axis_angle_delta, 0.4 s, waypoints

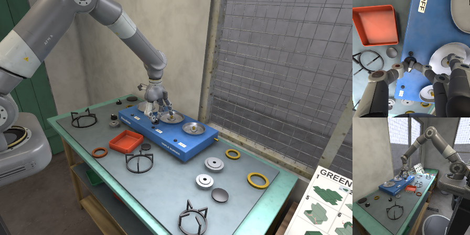R 644 70 1011, 1 0 -100, 96 30 1, 13, tips 0 -19 175, 30 98 175, 0 18 179, -30 95 176. Base. Camera 125 -688 1515, 57 66 -48, 77 -63 5

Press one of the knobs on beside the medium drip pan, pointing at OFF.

position: -0.2 0.9 -1.0; rotation: 0.01 0.00 1.00 3.4; gripper: 0.0; thumb: 0.0 2.1 -0.9; index: 0.0 0.1 0.0; middle: 0.0 -3.5 -1.9; ring: 0.0 0.0 0.0
base: 0.0 0.0 0.0
